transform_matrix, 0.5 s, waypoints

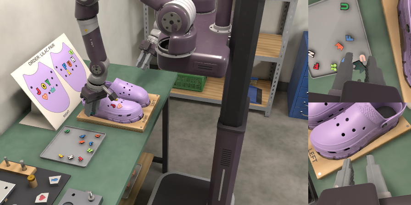R 330 -182 141, 28 65 -70, 94 -33 7, 24. L 402 207 127, 26 6 -96, -41 -90 -17, 24. Base. Camera -174 1099 903, 26 -77 -58, -95 -31 -1
right matrix: 0.190 0.941 0.279 0.330 0.681 -0.331 0.653 -0.182 0.707 0.066 -0.704 0.141; gripper: 0.024
left matrix: 0.873 -0.412 0.260 0.402 -0.441 -0.896 0.062 0.207 0.207 -0.169 -0.964 0.127; gripper: 0.024
base: 0.000 0.000 0.000

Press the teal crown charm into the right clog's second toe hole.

right matrix: 0.190 0.941 0.280 0.329 0.681 -0.331 0.652 -0.182 0.707 0.067 -0.704 0.141
left matrix: 0.090 -0.966 0.242 0.363 -0.996 -0.084 0.035 0.145 -0.014 -0.244 -0.970 0.152; gripper: 0.000
